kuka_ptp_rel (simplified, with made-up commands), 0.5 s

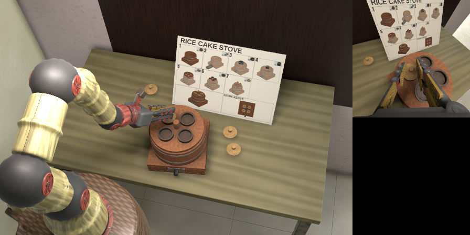R joints -20 -14 84 95 -131 37 -28, 534 50 998, 71 -23 -66, -17 -97 15, 28. Torso joints 381. Base. Camera -142 -547 2368, 41 34 -85, 53 -84 -8

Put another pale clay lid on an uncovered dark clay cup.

PTP_REL {A1 -5.24, A2 9.51, A3 -6.41, A4 -7.06, A5 7.86, A6 -2.40, A7 -6.77}
GRIP(38.0)
